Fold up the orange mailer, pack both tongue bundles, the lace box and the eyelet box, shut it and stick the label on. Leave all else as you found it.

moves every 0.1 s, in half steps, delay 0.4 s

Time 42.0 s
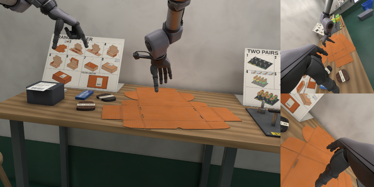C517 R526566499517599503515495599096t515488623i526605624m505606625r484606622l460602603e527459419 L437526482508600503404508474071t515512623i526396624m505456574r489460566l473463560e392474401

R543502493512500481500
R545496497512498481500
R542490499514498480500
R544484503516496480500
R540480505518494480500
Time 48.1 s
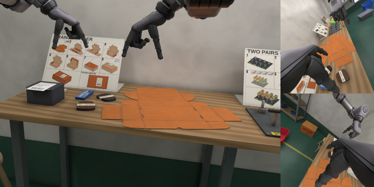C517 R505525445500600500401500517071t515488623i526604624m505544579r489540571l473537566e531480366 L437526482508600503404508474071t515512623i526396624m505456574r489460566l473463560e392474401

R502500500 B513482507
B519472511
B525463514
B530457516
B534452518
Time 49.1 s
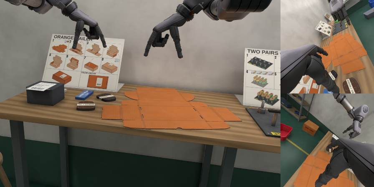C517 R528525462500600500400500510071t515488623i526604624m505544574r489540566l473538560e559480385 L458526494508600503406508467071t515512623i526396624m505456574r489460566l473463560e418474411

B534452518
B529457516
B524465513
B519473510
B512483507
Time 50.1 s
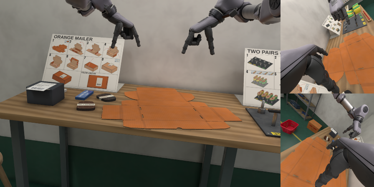C517 R561525492500600500400500499071t515488623i526604624m505544574r489540566l473538560e600480419 L488526516507600504410508457071t515512623i526396624m505456574r489460566l473463560e457474429

hold
R500504500 L500504500
R500516500e500516500 L500516500e500516500
R500530500e500532500 L500530500e500532500
R500540498e500542500 L500540500e500542500
R500548500e500542500 L500548500e502542500
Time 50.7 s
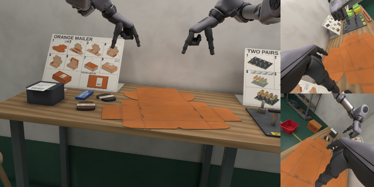C517 R560526491500600500400500499071t515488623i526604624m505544574r489540566l473538560e600480418 L487526516507600504410508457071t515512623i526396624m505456574r489460566l473463560e457474429

R500556500e500544500 L500556500e504544500
R500548500e500542500 L500548500e502542500
R500544500e500542500 L500542500e500542500
R500536500e500542500 L500536500e498540500
R500540500e500542500 L500542500e500542500
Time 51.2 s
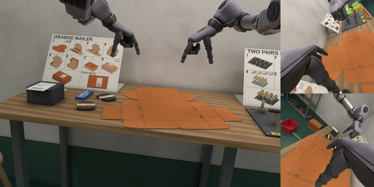C517 R560537491500600500400500499071t515488623i526604624m505544574r489540566l473538560e600490418 L487538516507600504410508457071t515512623i526396624m505456574r489460566l473463560e458484429

R500542500e500542500 L500542500e500542500
R500542500e500542500 L500540500e500542500
R500540500e500542500 L500540500e500542500
R500542500e500542500 L500542500e500542500
R500540500e500542500 L500542500e500542500
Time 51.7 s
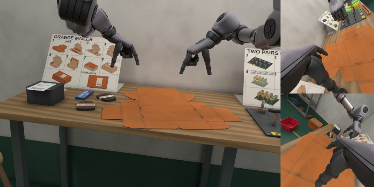C517 R560548491500600500400500499071t515488623i526604624m505544574r489540566l473538560e600501418 L488549516507600504410508457071t515512623i526396624m505456574r489460566l473463560e458495429

R500536500e500542500 L500536500e498540500
R500526500e500540500 L500526500e496540500
R500512500e500524500 L500512500e496524500
hold
hold
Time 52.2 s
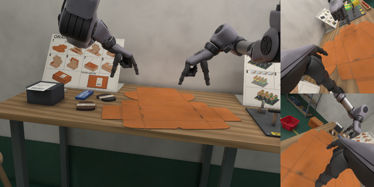C517 R560559491500600500400500499071t515488623i526604624m505544574r489540566l473538560e600512418 L488559516507600504410508457071t515512623i526396624m505456574r489460566l473463560e458506429

L500502500
hold
R500504500t500501500i500496501 L500502500t500499500i500504501
R494524499t500504501i499491501 L502524500t500496501i499509501
R486550498t500507501i499489501 L504550500t500493501i499511501
R480572498t500509501i500494500 L506572501t500491501i499511500
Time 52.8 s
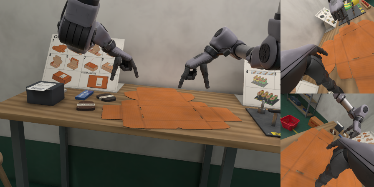C517 R560560491500600500400500499071t515488623i526604624m505544574r489540566l473538560e600515419 L487561516507600504410508457071t515512623i526396624m505456574r489460566l473463560e457509429

R476584499i500495500 L506582503t500489501i499510495
R478578499t500506500i500496500 L506574503t500489497i499511490
R482568498t500505500 L504560502t500489492i499510486
R488552499t500505501i500495501 L502536500t500489487i500504493
R494538499t500501500i500499500 L500514500500500502500t500490487i500503494
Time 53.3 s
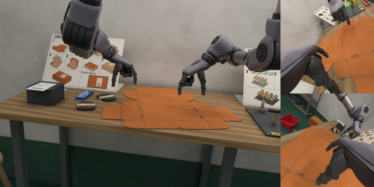C517 R557572491500600500400500499057t515496624i525594626m505544574r489540566l473538560e596515419 L488573516508600503410508457056t515503624i524409625m505456574r489460566l473463560e461510431

R498530500t500501500i500501500 Lt500496493i500502497
R500528500 Lt500499499i500501499
R502520500 Lt500496500i500505498m500500499r500500499l500499498
Lt500499499i500500499m500500499r500501500l500500499
Rt498501500 Lt500497499i500503499l500500499
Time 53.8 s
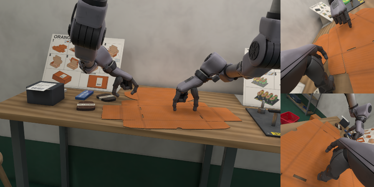C517 R554587491500600500400500499049t515502625i524588626m505544574r489540566l473538560e594515422 L489583516507600503410508457031t515485611i524422611m505456574r489460566l473463560e464510434

Ri500502500 Lt500501498i500498500m500500501r500500501l500500501
Rt497502500
Ri500503500
L498498500
L496498500
R500520498t496502500
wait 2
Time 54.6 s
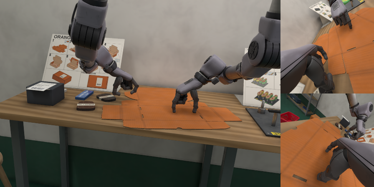C517 R554588491500600499400500499049t516502624i524589625m505544574r489540566l473538560e594515423 L489583516507600503410508457029t515484608i524423609m505456575r489460566l473462560e464510434

Ri500503500 L498516500
Rt495503500i500504500 L498532500
L500534502
L500528502
L500522500
Rt495504501 L502518498
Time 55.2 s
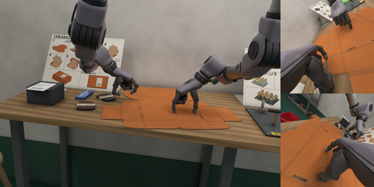C517 R553588491500600499400500499049t516502624i524589625m505544574r489540566l473538560e594515423 L489585516507600503410508457029t515484608i524423609m505456575r489460566l473462560e464510435

Ri500504501 L506510501
Rt494504501i500505501 L510502503
Rt494504500 L512500501
Rt499502500i500499500 L512498501
Rt501509500i499490499m500500498r500500498l500500498 L508494499
